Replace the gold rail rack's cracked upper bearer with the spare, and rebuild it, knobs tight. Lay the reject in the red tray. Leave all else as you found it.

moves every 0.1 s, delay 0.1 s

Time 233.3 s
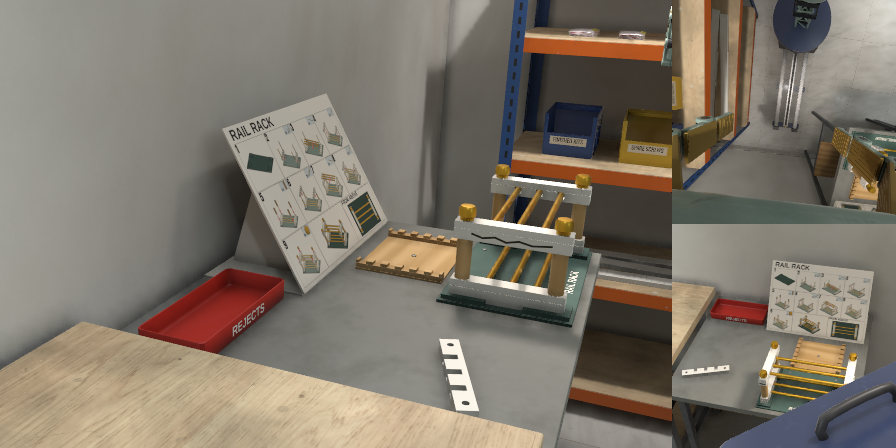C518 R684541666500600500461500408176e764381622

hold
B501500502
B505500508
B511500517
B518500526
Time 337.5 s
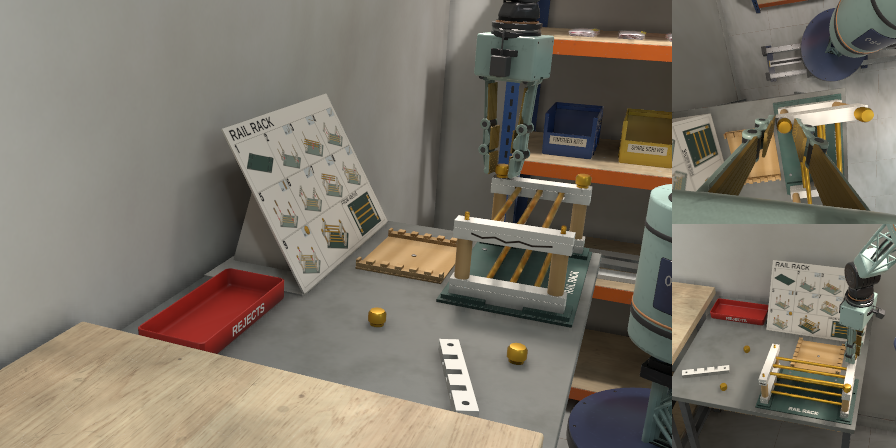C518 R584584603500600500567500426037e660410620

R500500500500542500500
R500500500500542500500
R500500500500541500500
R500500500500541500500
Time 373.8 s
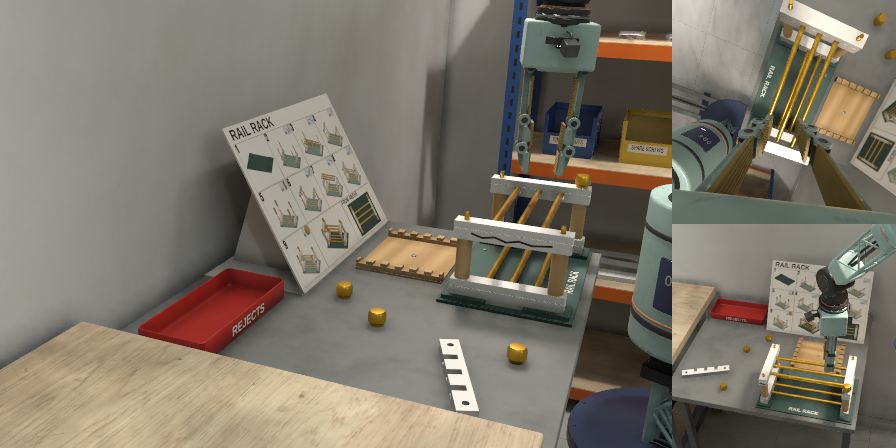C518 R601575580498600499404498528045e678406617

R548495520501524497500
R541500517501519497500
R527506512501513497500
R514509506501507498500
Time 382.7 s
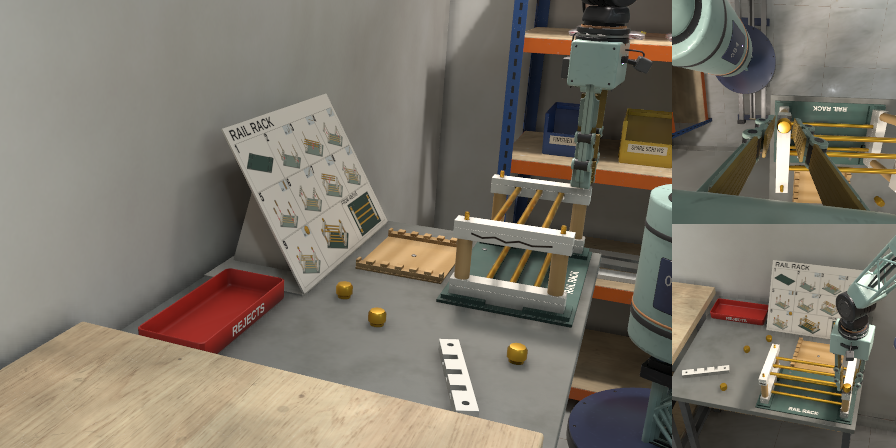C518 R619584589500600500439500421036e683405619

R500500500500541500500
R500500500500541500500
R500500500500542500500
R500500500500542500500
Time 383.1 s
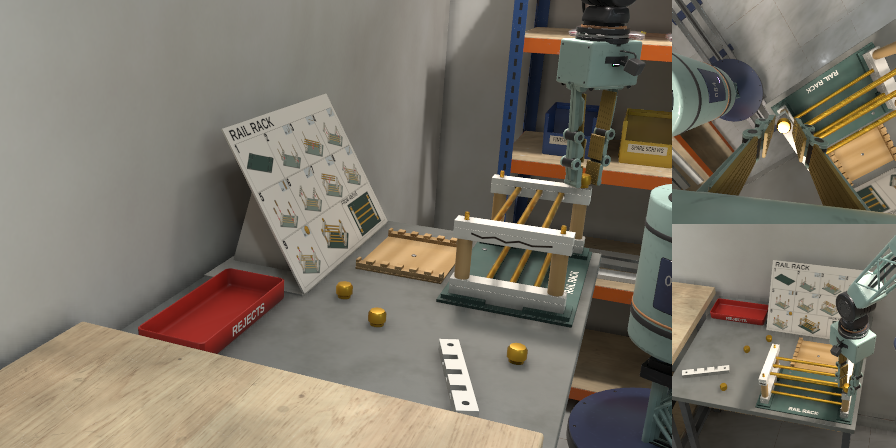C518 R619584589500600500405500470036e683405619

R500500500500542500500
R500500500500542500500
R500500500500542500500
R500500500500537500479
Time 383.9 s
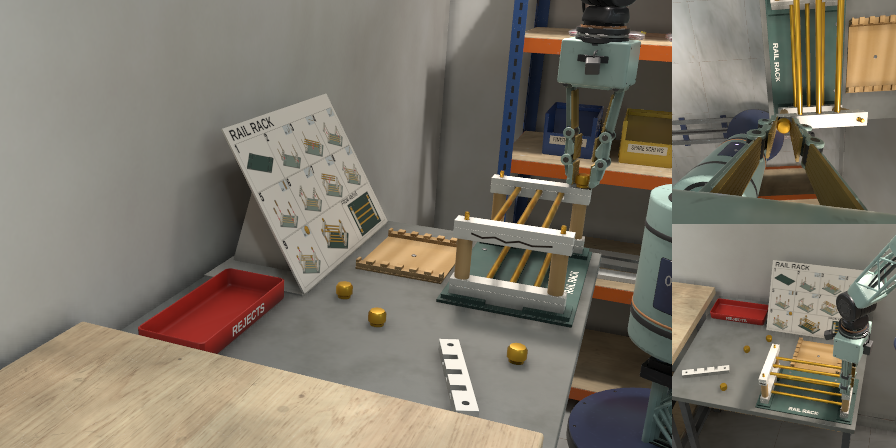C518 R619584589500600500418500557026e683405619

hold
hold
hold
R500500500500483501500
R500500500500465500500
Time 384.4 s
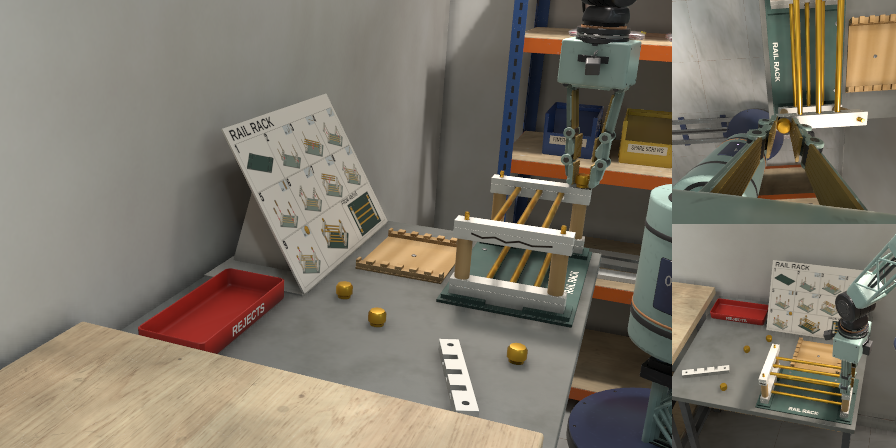C518 R619584589500600500413500549026e683405619

R500500500500458500500
R499500500500458500500
R500500500499458500500
R500500500500458500500
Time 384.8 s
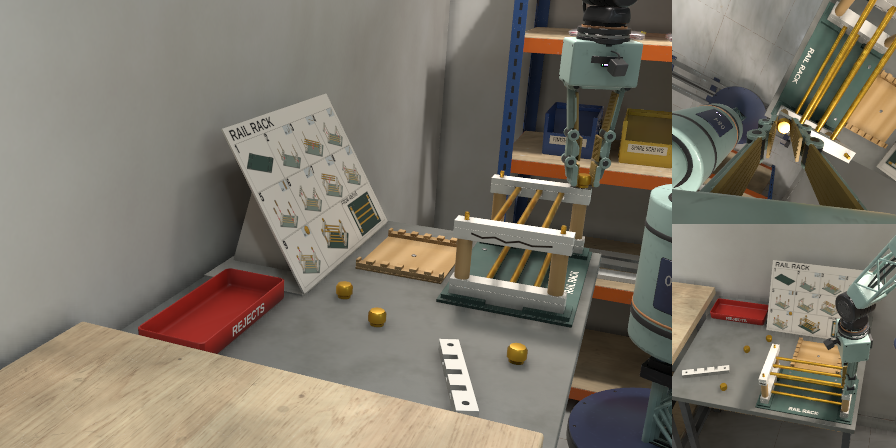C518 R619584589500600500401500489026e683405619

R500500500500458500500
R500500500500458500500
R500500500500458500500
R500500500500458500500
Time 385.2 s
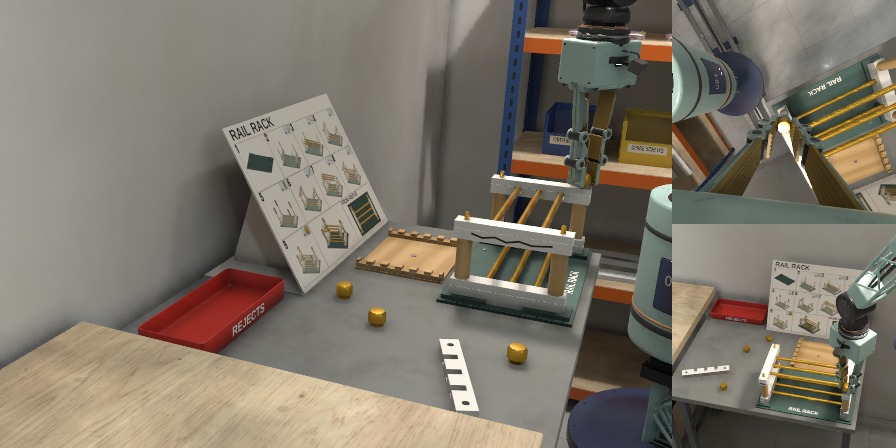C518 R619584589500600500425500434026e683405619

R500500500500458500500
R500500500500458500500
R500500500500458500500
R500500500500458500500
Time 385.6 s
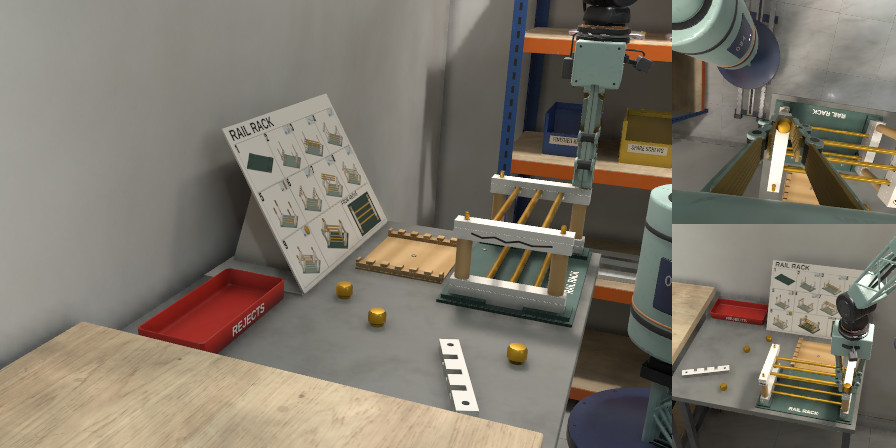C518 R619584588500600500477500403026e683405619

R500500500500458500500
R500500500500458500500
R500500500500458500500
R500500500500458500500
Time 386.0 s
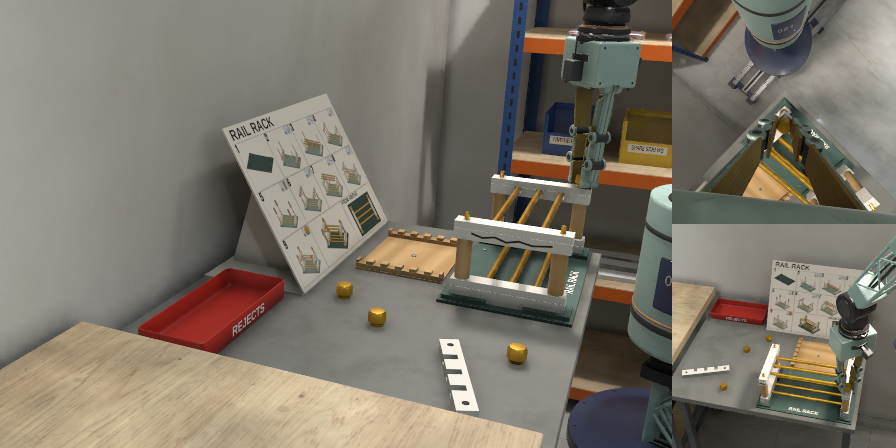C518 R619584588500600500538500408026e683405619

R500500500500459500500
R500500500500458500500
R500499500500458500500
R500499500500458500500
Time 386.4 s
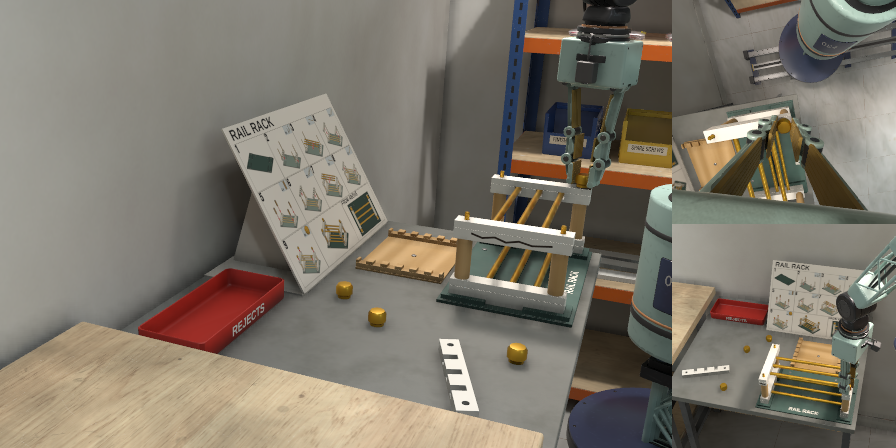C518 R619584588500600500585500447026e683405619

R500500500500458500500
R500500500500458500500
R500500501500458500500
R500499501500458500500
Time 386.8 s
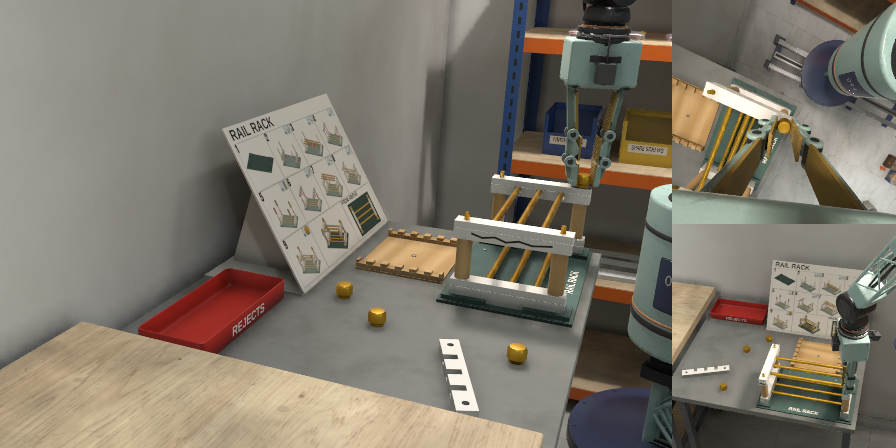C518 R619584588500600500600500505026e683405619

R500499500500458500500
R499500500501458500500
R499500500501458500500
R500500500500458500500
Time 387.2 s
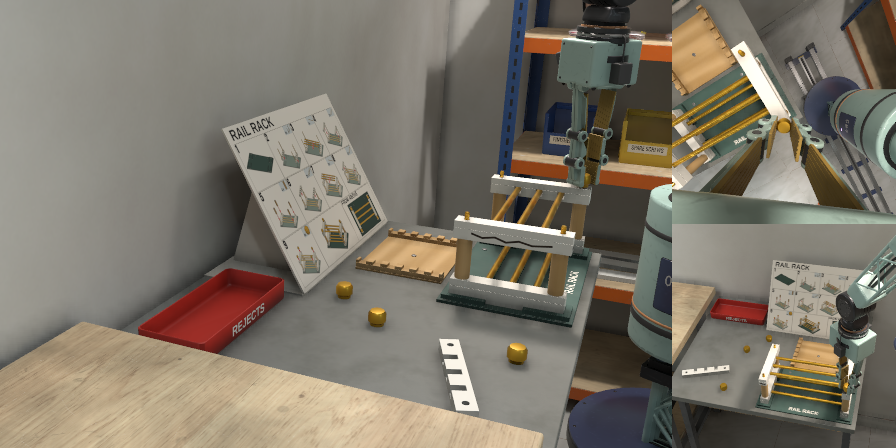C518 R619584588500600500578500562026e683405619

R500500500500458500500
R500500500500458500500
R500499500500458500500
R500499501500463500510
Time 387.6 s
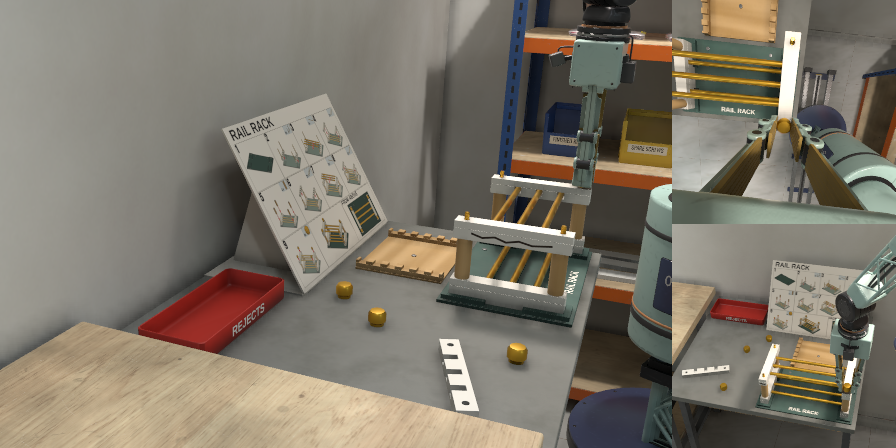C518 R619584588500600500528500596026e683405619

R500500501500478500500
hold
R500500500500499500500
hold
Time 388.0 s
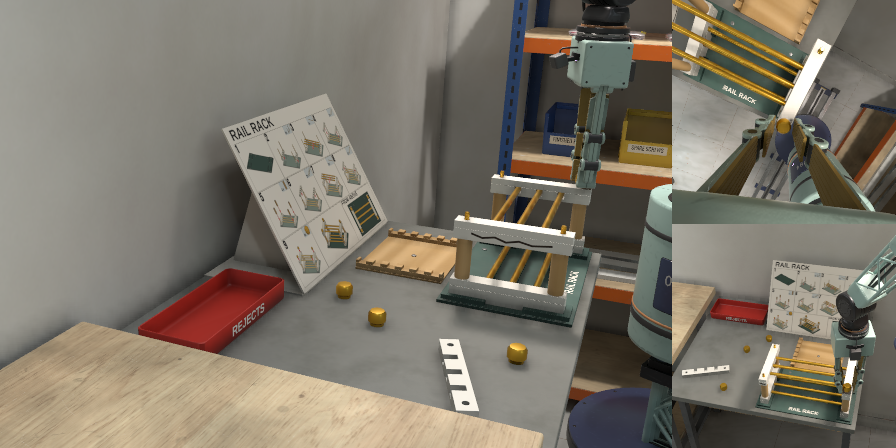C518 R619584589500600500508500600036e683405619

hold
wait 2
R500500500500517500500
R500500500500534500500
R500500500500542500500
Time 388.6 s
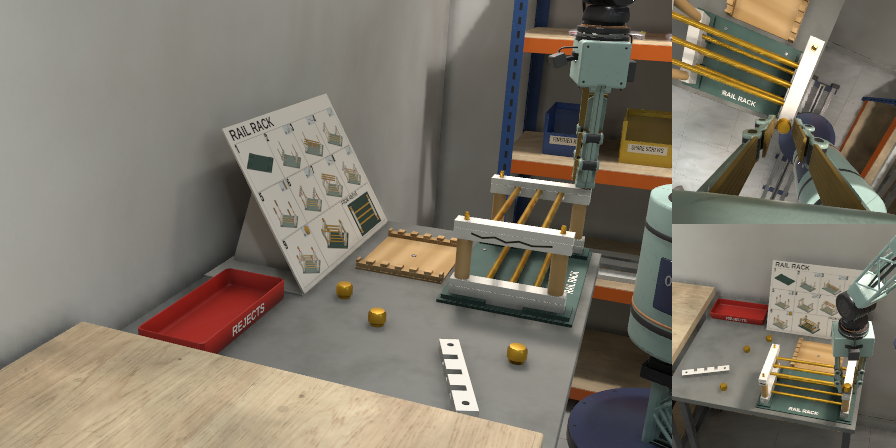C518 R619584589500600500531500595036e683405619

R500500500500542500500
R500500500500542500500
R500500500500542500500
R500500500500542500500
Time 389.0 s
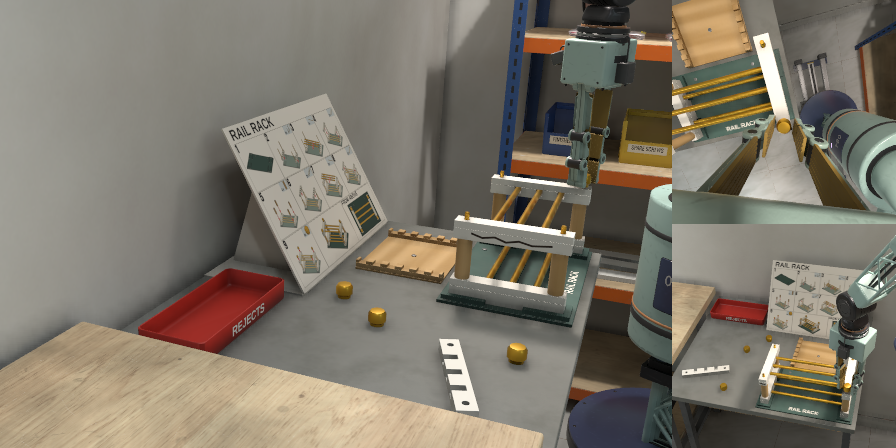C518 R619584589500600500576500565036e683405619

R500500500500542500500
R500500500501542500500
R500500500501542500500
R500500499500542500500
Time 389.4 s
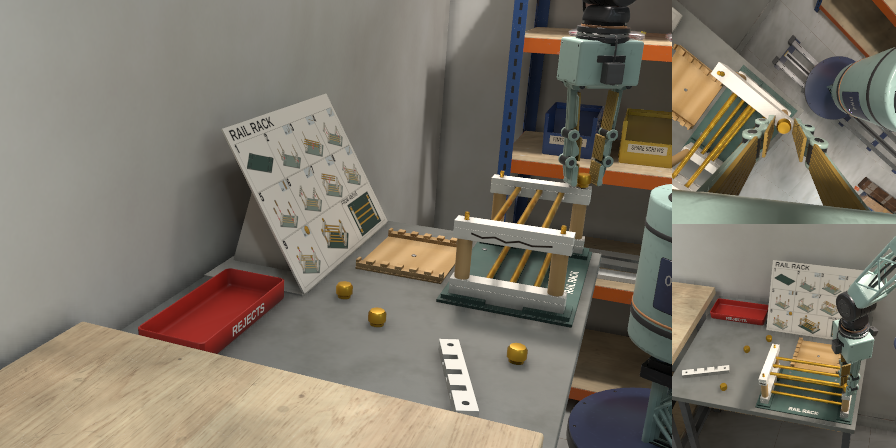C518 R619584589500600500600500501036e683405619

R500500500500542500500
R500500500500542500500
R500500500500542500500
R500500500500542500500
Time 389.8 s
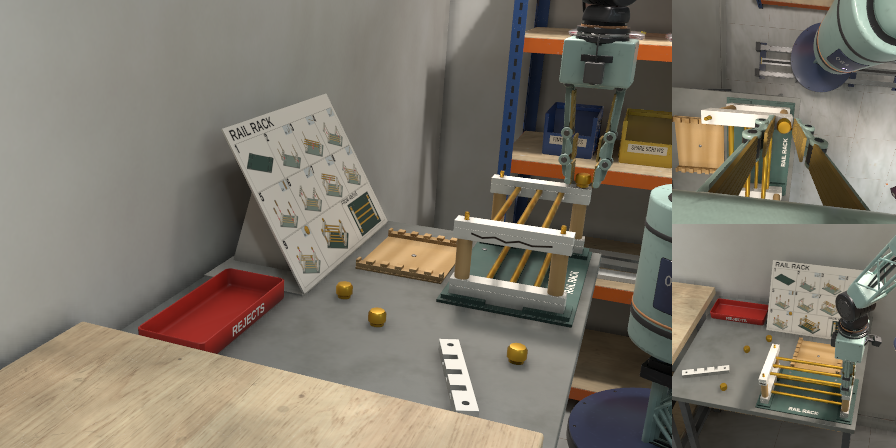C518 R619584589500600500582500443036e683405619

R500500500500541500500
R500500500500542500500
R500500500500542500500
R500500500500542500500
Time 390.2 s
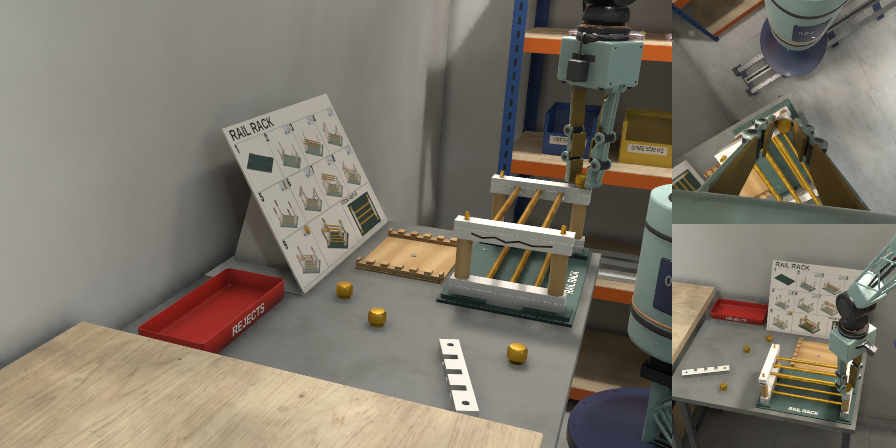C518 R619584589500600500534500406036e683405619

R500500500500542500500
R500500500500542500500
R500500500500542500500
R500500500500542500500
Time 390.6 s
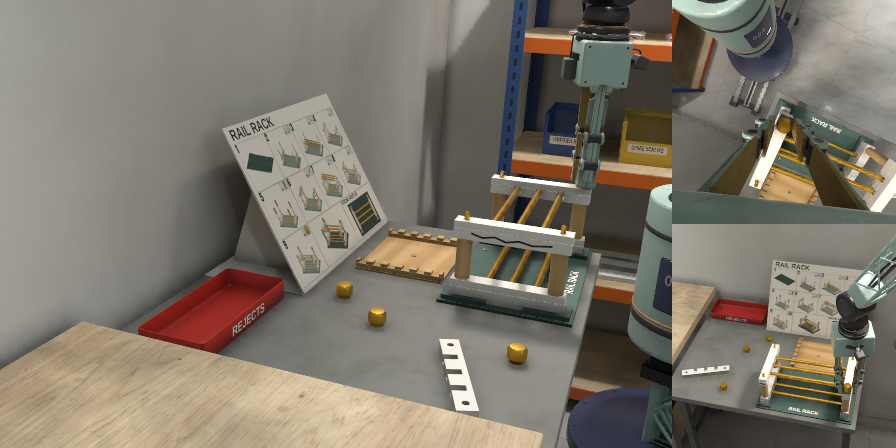C518 R619584589500600500473500404036e683405619

R500500500500542500500
R500500500500541500500
R500500500500541500500
R500500500500542500500
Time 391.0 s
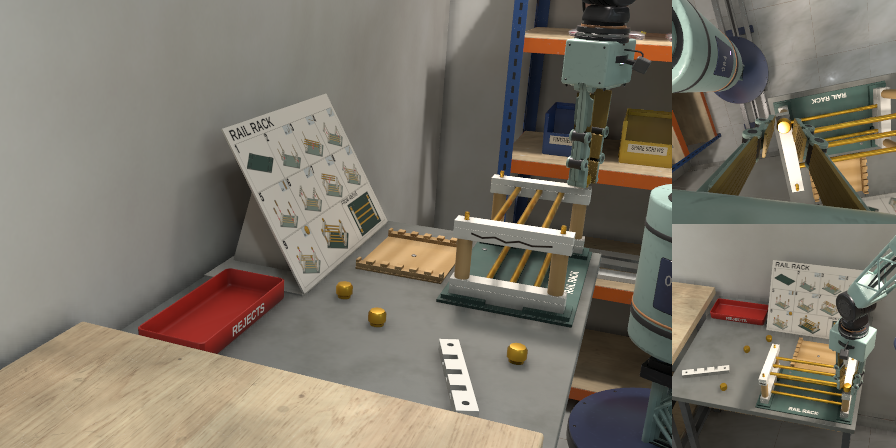C518 R619584589500600500423500436036e683405619

R500500500500542500500
R500500500500542500500
R500500500500542500500
R500500500500542500500
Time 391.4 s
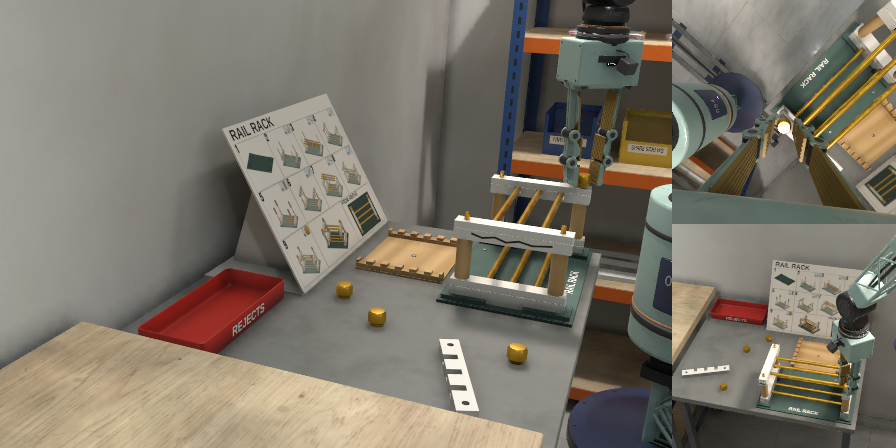C518 R619584589500600500400500493036e683405619

R500500500500541500500
R500500500500541500500
R500500500500537500479
R500500500500523500500
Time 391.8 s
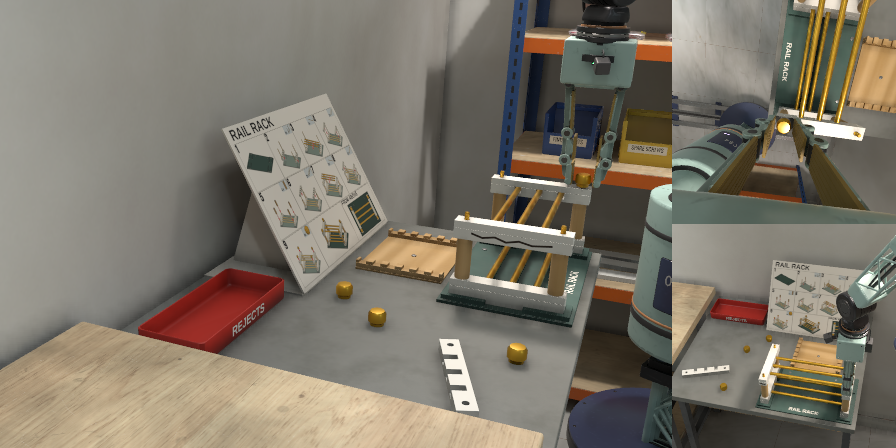C518 R619584589500600500411500545036e683405619

hold
hold
hold
hold
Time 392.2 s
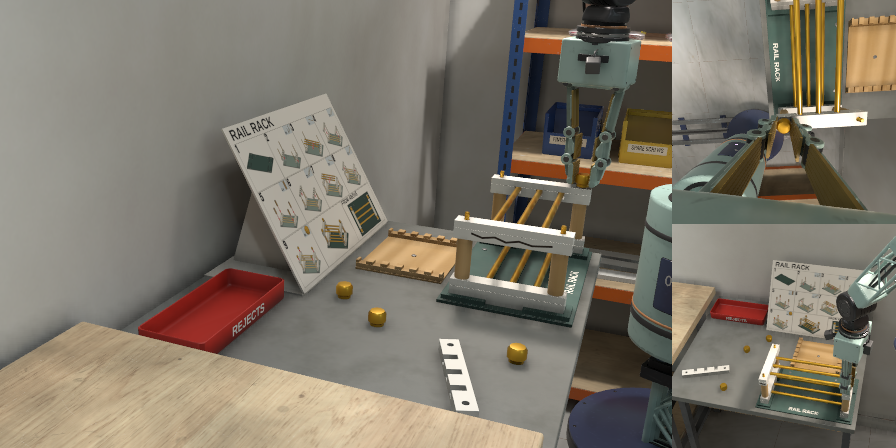C518 R619584589500600500417500556026e683405619

hold
R500499500500483500500
R500499500500466500500
R500500500500458500500
R500500500500458501500
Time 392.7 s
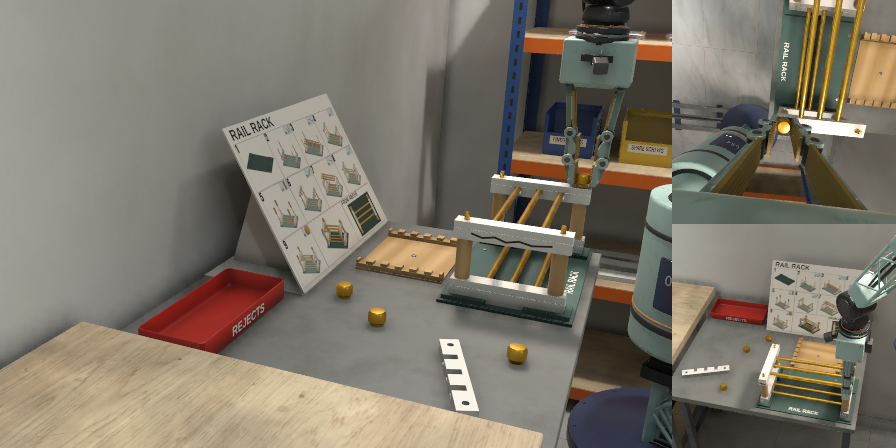C518 R619584589500600500404501527026e683405619

R500499500500458501500
R500499500500459500500
R499499500500458500500
R499499500500458500500
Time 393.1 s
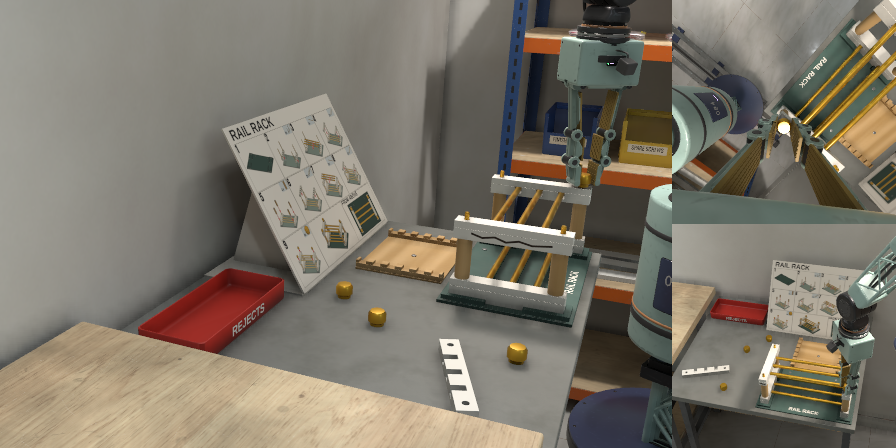C518 R619584589500600500406500467026e683405619

R500500500500458500500
R500500500500458501500
R500500500500458501500
R500499500500458500500
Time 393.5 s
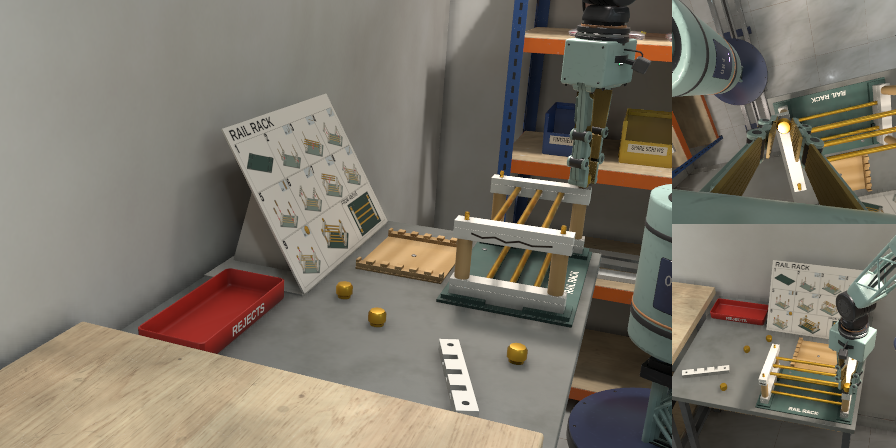C518 R619584589500600500443500418026e683405619

R500499500500459500500
R500500500500458500500
R500500500500458500500
R500499500500458500500
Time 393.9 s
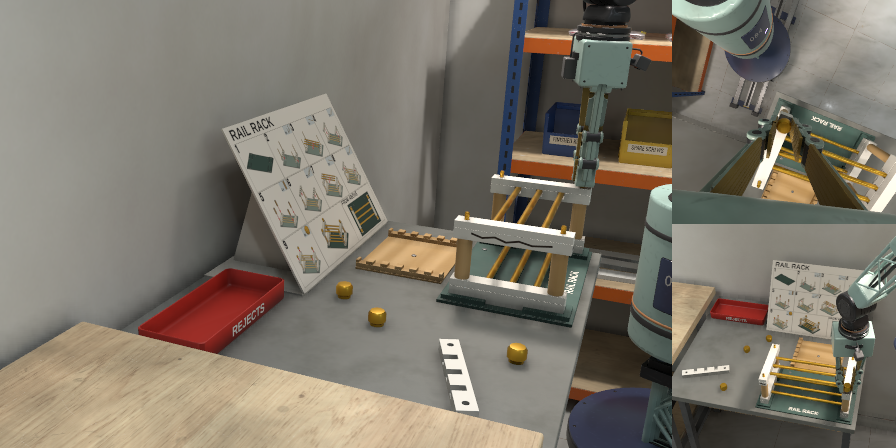C518 R619584589500600500501500400026e683405619

R500499500500458500500
R500499500500458500500
R500500500500458500500
R500500500500458500500
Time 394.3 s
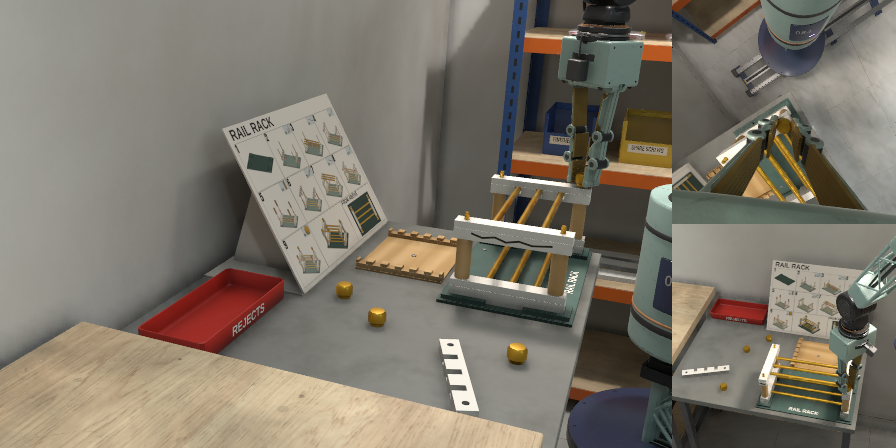C518 R619584589500600500552500415026e683405619

R500499500500458500500
R500499500500458500500
R500499500500458500500
R500500500500458500500
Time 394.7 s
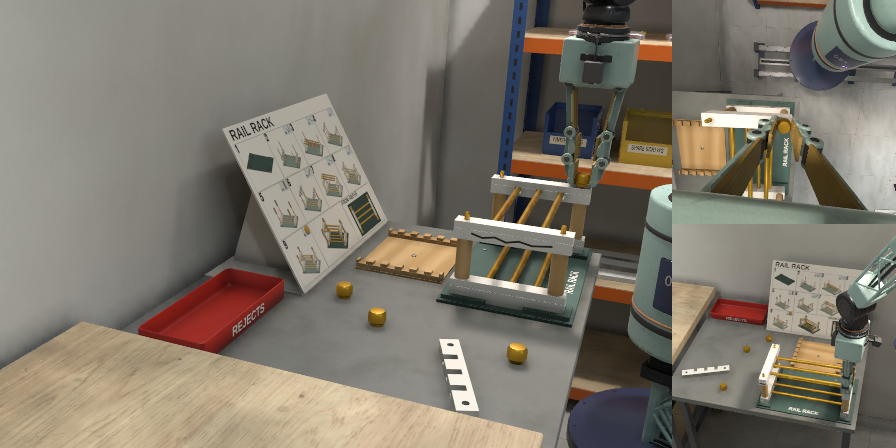C518 R619584589500600500595500468026e683405619

R500499500500458500500
R500499500500459500500
R500499500500458500500
R500500500500458500500
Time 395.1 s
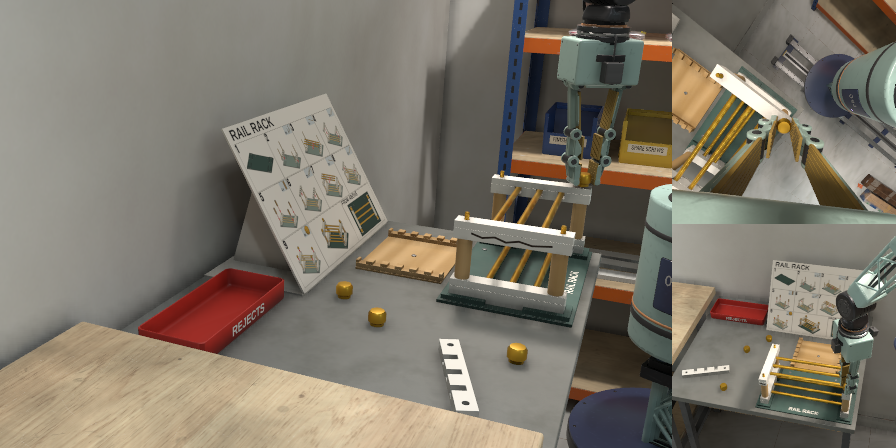C518 R619584588500600500596500528026e683405619

R500500500500458500500
R500500500500458500500
R500499501500458500500
R500499501500458500500
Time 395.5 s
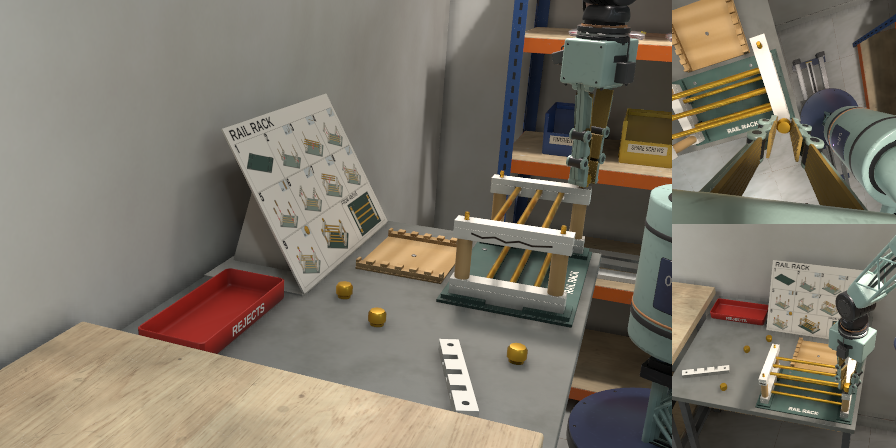C518 R619584588500600500568500573026e683405619

R500499500500458500500
R500499500500463500510
R500500500500478500500
R500500500500492500500
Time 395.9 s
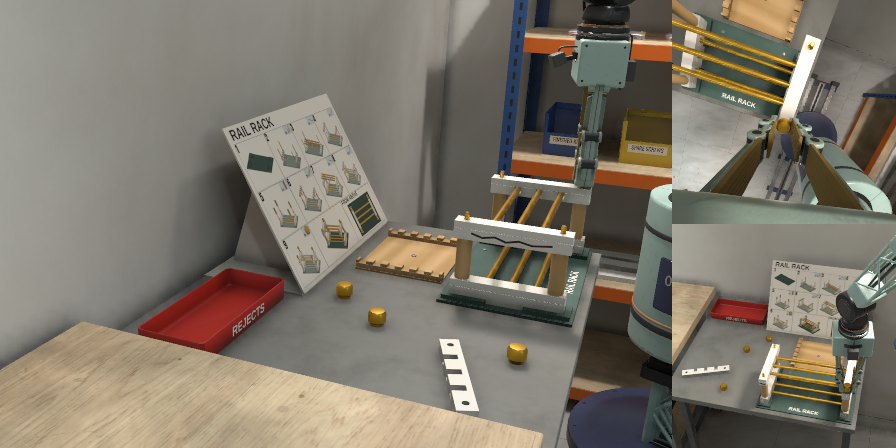C518 R619583589500600500515500599026e683405619

hold
hold
hold
hold
R500500500500517500500
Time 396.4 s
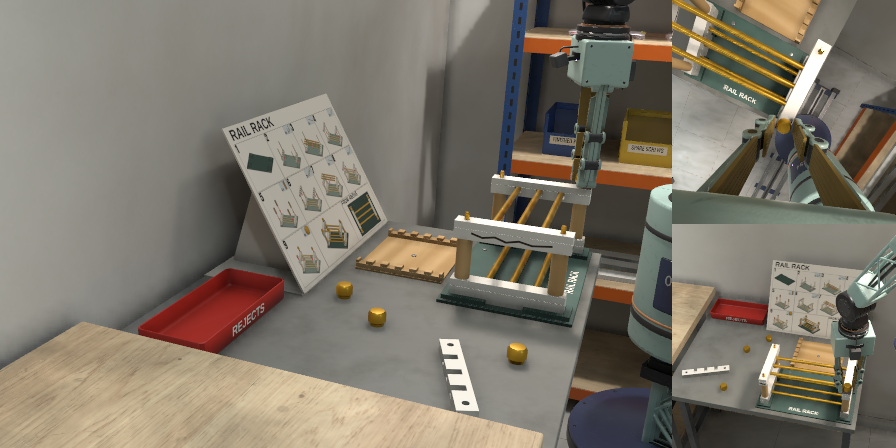C518 R619583589500600500508500600036e683405619

R500500500500534501500
R500500500500543501500
R500499500500543500500
R499500500500542500500
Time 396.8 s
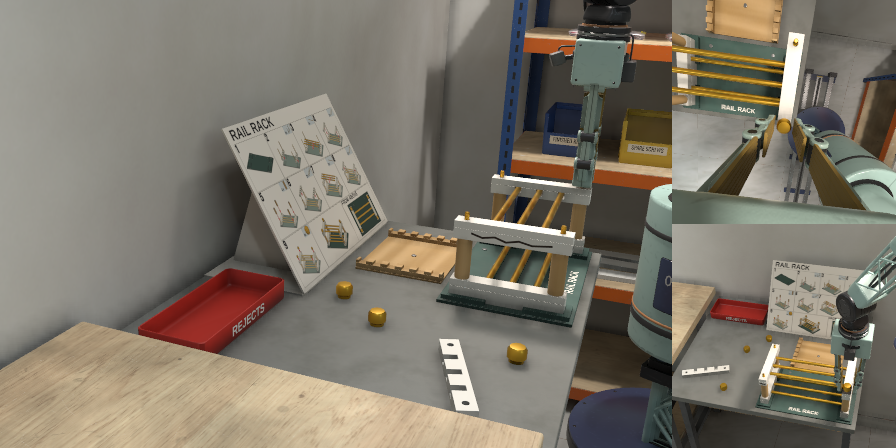C518 R619583589500600500553500585036e684405620

R500500500500541500500
R500500500500542500500
R500500500500542500500
R500500500500542500500
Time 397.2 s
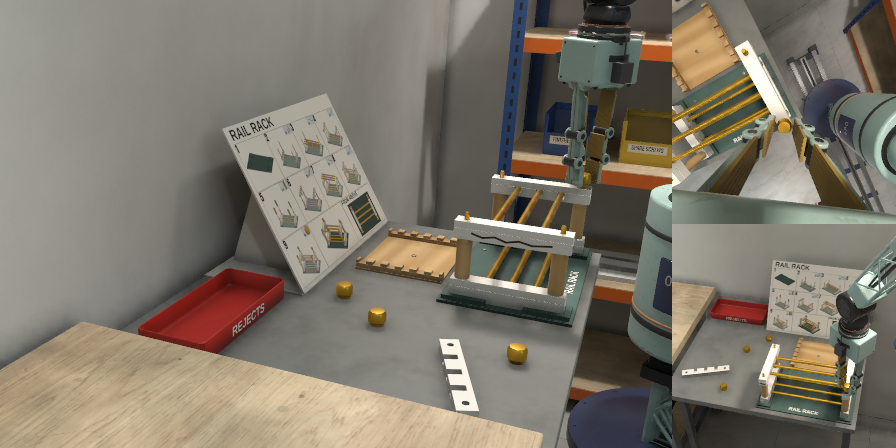C518 R619583589500600500589500546036e684405620

R500500500500542500500
R500500500500542500500
R500500500500542500500
R500500500500542500500
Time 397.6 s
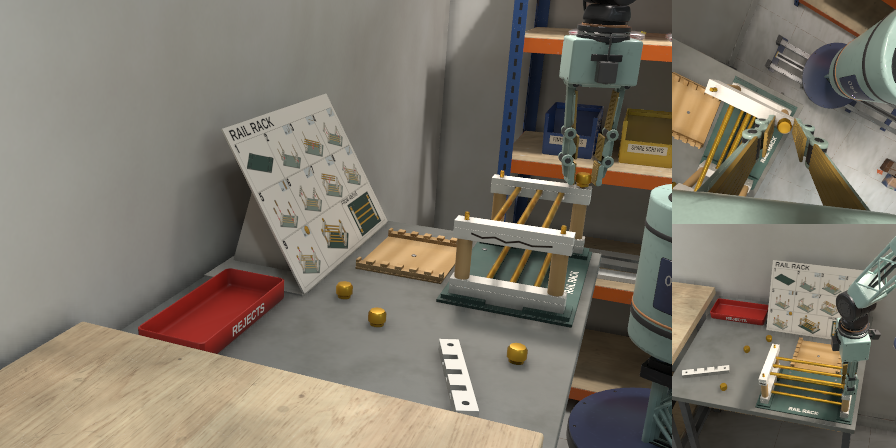C518 R619583589500600500599500486036e684405620

R500500500500541500500
R500500500500541500500
R500500500500542500500
R500500500500542500500
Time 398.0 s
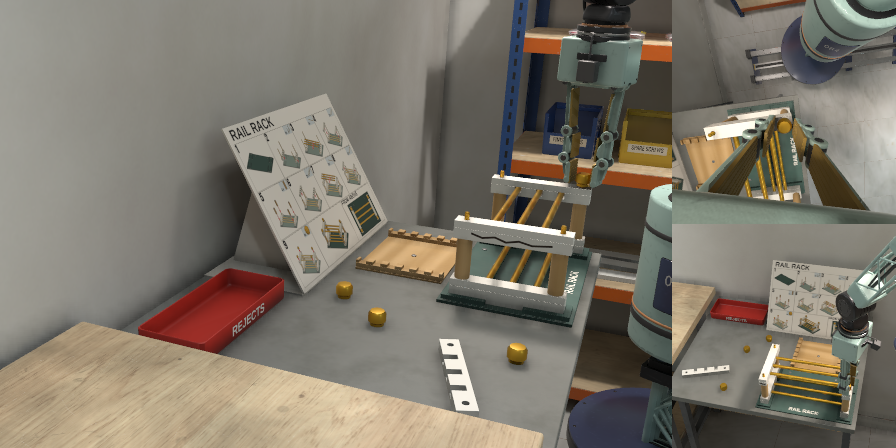C518 R619583589500600500567500426036e684405619

R500500500500542500500
R500500500500542500500
R500500500500542500500
R500500500500542500500
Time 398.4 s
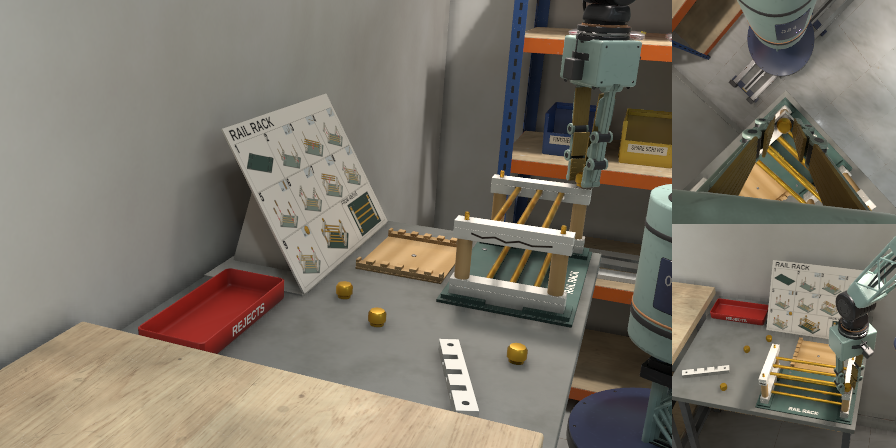C518 R619583589500600500512500401036e683405619

R500500500500542500500
R500500500500542500500
R500500500500542500500
R501500500500542500500
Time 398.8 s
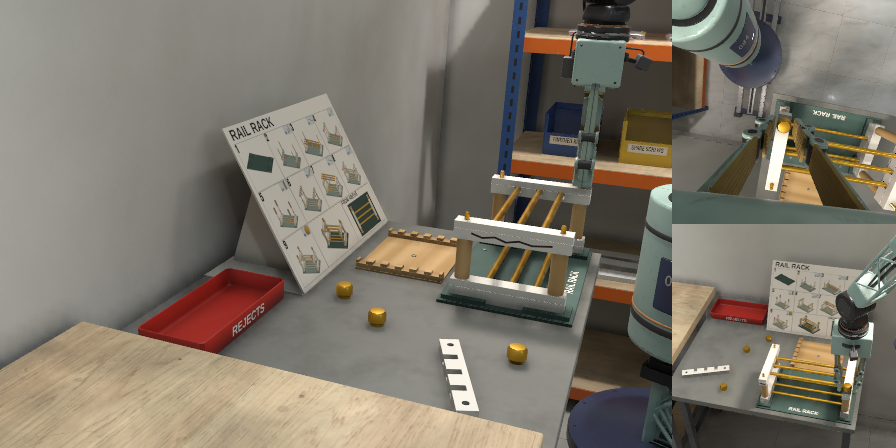C518 R619583589500600500452500412036e683405619

R500500500500541500500
R500500500500541500500
R500500500500542500500
R500500500500542501500
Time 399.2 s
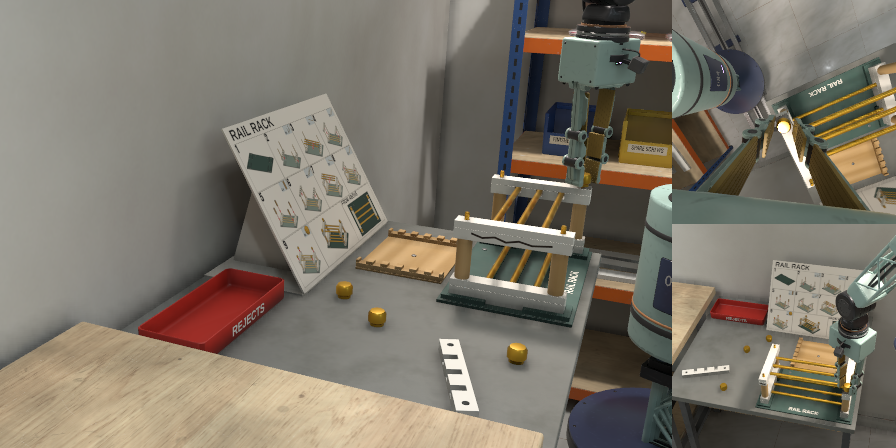C518 R619583589500600500410500456036e683405619

R500500500500542501500
R500500500500542500500
R500500500500542500500
R500500500500542500500
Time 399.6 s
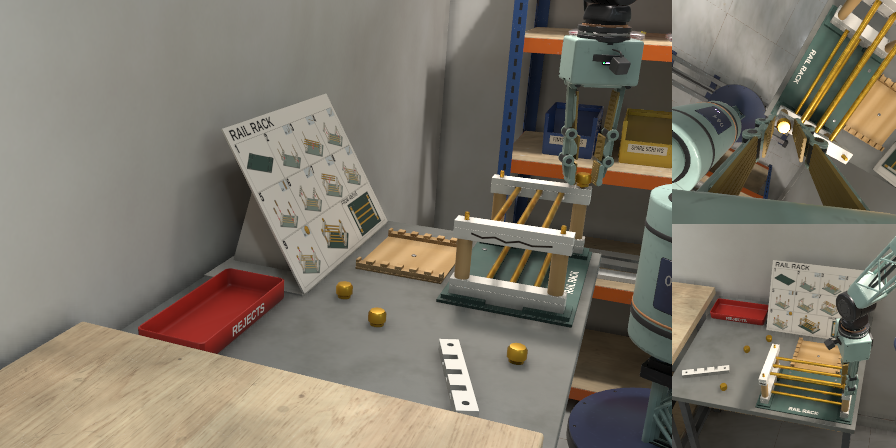C518 R619583589500600500401500516037e684405619

R501500500500537500479
R500500500500522500500
R500500500500508500500
hold
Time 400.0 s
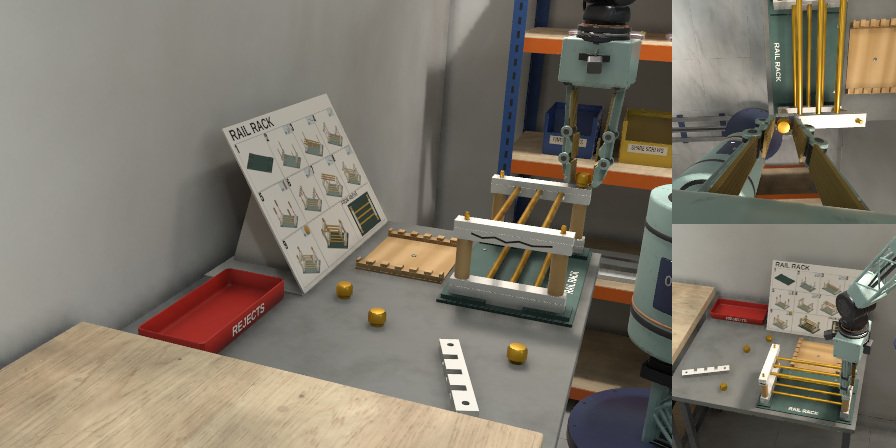C518 R619583589500600500417500556032e684405619

hold
hold
hold
hold
R500500500500483500500
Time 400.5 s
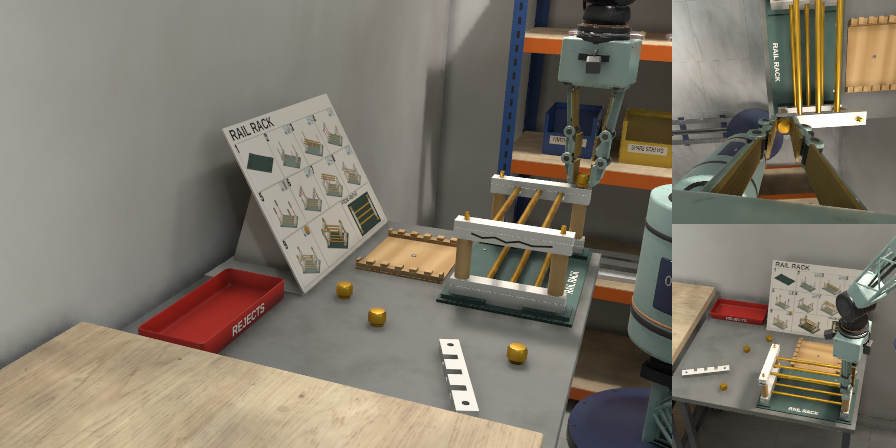C518 R619583589500600500417500556026e684405619

R500500500500466500500
R500500500500458500500
R500500500500458500500
R500500500500458500500
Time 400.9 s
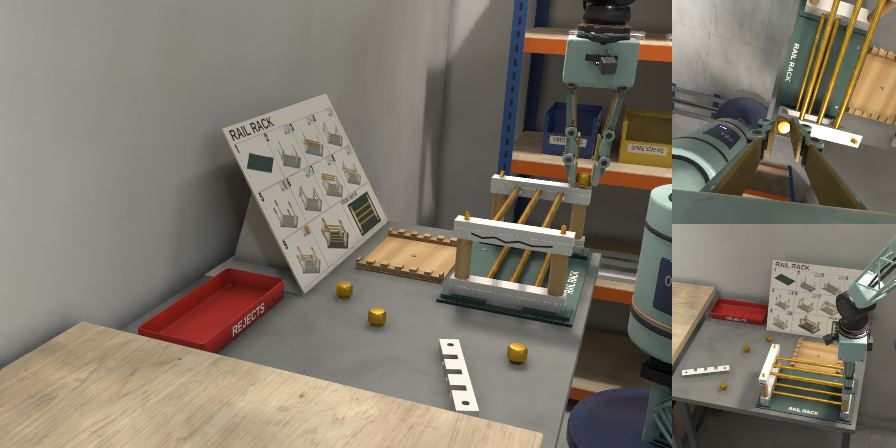C518 R619583589500600500401500512026e684405619

R500500500500458500500
R500500500500458500500
R500500500500458500500
R500500500500458500500
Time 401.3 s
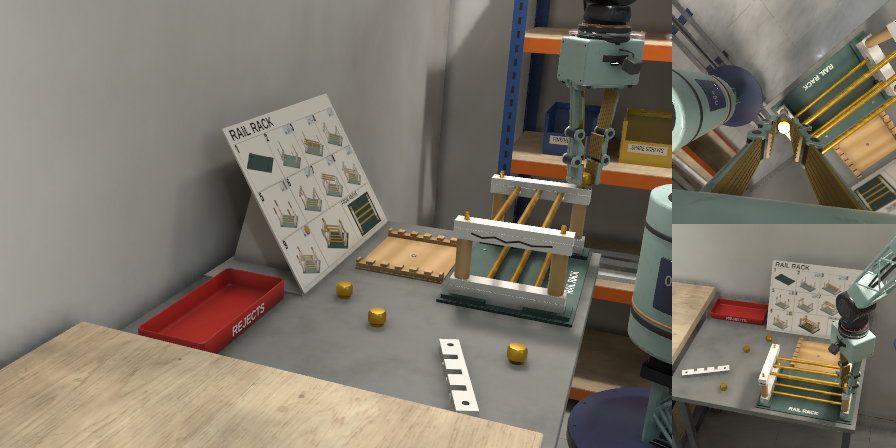C518 R619583589500600500412500453026e684405620

R500500500500458500500
R500500500500458500500
R500500500500458500500
R500500500500458500500
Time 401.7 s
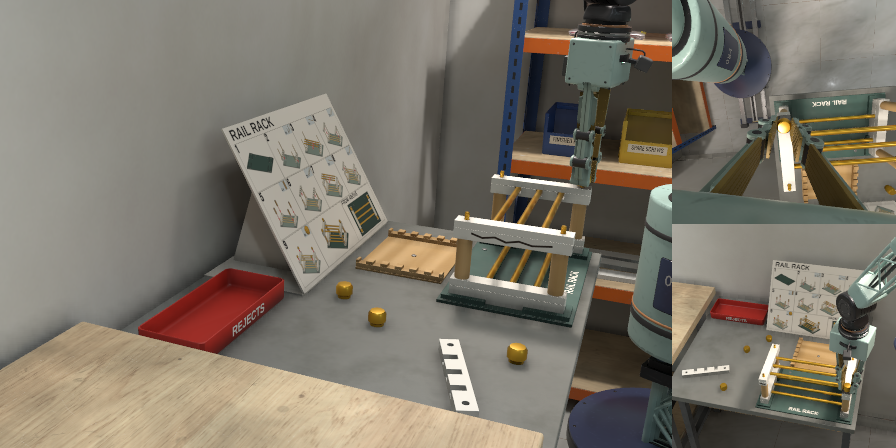C518 R619583589500600500456500410026e684405620

R500500500500458500500
R500500500500458500500
R500500500500458500500
R500500500500458500500
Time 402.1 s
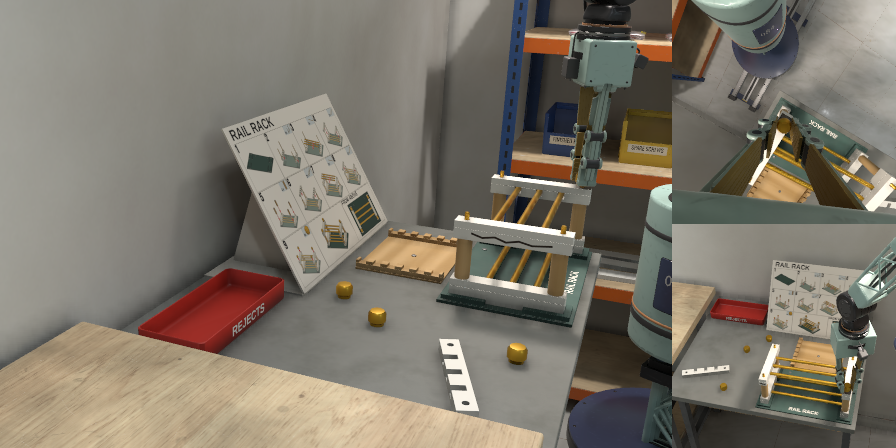C518 R619583589500600500508500400026e684405620

R500499500501458500500
R500499500501458500500
R500500500500458500500
R500500500500458500500
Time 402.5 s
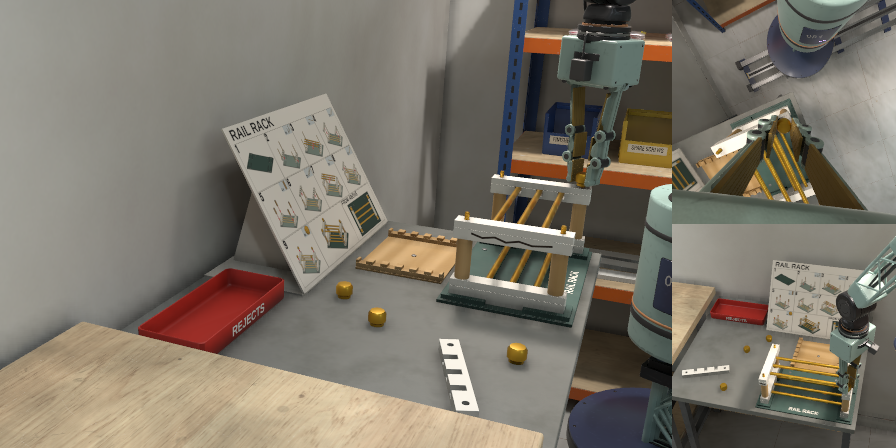C518 R619583588500600500570500428026e684405620

R500499500500458500500
R500499500501458500500
R500500501500458500500
R500500500500458500500
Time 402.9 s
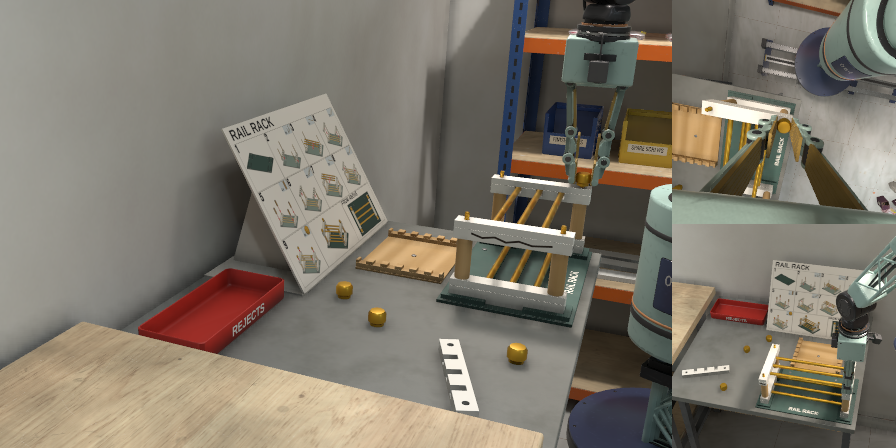C518 R619583588500600500598500482026e684405620

R500499500500458500500
R499500500501458500500
R500500500500458500500
R500500500500459500500
